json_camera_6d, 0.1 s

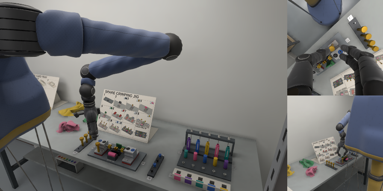R -281 218 1055, 3 92 38, -36 -35 87, 29, tips 0 -26 177, 15 26 178, -15 25 178. Base. Camera 1543, -3 -92 -38
{"arm": {"position": [-0.281, 0.218, 1.055], "rotation": [-0.934, 0.165, -0.318, -0.356, -0.348, 0.867], "gripper": 0.029, "thumb": [0.000, -0.026, 0.177], "index": [0.015, 0.026, 0.178], "middle": [-0.015, 0.025, 0.178]}, "base": [0.000, 0.000, 0.000]}

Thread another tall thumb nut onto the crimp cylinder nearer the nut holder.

{"arm": {"position": [-0.298, 0.205, 1.064], "rotation": [-0.664, 0.308, -0.682, -0.747, -0.229, 0.624], "gripper": 0.028, "thumb": [0.000, -0.027, 0.177], "index": [0.015, 0.025, 0.178], "middle": [-0.015, 0.024, 0.178]}, "base": [0.000, 0.000, 0.000]}
